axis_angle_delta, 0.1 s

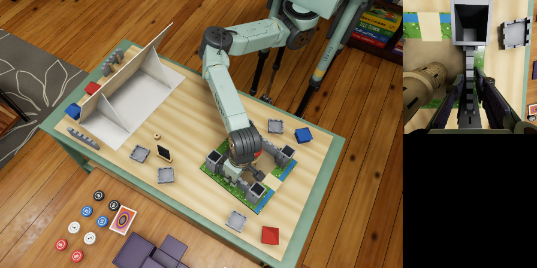R 793 134 71, 1 -1 -100, 100 -5 1, 25. Base. Camera 1126 258 985, -38 -29 -88, -61 79 0

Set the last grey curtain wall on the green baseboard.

position: 0.0 0.0 1.4; rotation: -0.99 0.07 0.13 0.1
base: 0.0 0.0 0.0
